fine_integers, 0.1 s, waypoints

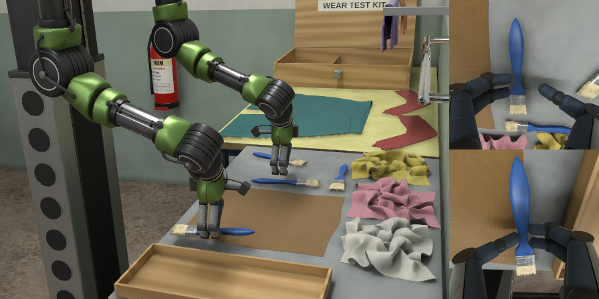R 350 -182 828, 0 0 -100, 12 -99 0, 11, tips 0 -15 129, 12 13 131, -12 15 131. L 415 189 832, 0 0 -100, -2 100 0, 38, tips 0 29 129, 12 -26 131, -12 -27 131. Base. Camera 749 -1179 1405, -32 88 -34, 94 33 -5
35023,-18220,82817,-31345,-1938,-9,1135,0,-1459,12911,1152,1318,13057,-1151,1455,13072,41548,18877,83154,-353,31387,-11,3844,0,2925,12934,1152,-2553,13102,-1151,-2704,13065,0,0,0

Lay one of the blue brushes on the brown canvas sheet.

35149,-15530,82817,-30831,-6071,0,0,0,-1203,12801,1152,1134,12990,-1151,1292,12970,41202,21403,83654,58,31399,-11,4303,0,3085,12912,1152,-2979,13080,-1152,-3011,13042,-27,-20,0
